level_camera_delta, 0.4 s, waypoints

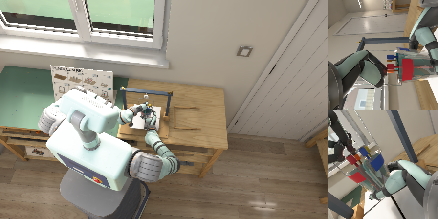R -23 1366 832, -65 17 74, 75 0 66, 66, tips 12 -2 105, 20 77 105, 5 77 105. L -38 1270 845, 11 59 80, -90 40 -17, 0, tips 18 -37 67, 14 -45 106, 5 -37 63. Base. Camera 1486, 6 84 54, 100 -7 0

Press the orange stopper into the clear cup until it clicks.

R500500501500500500485t502515501i499492500m500495500 L499506500499500500500t500499500i500506498m500500500 B500500500
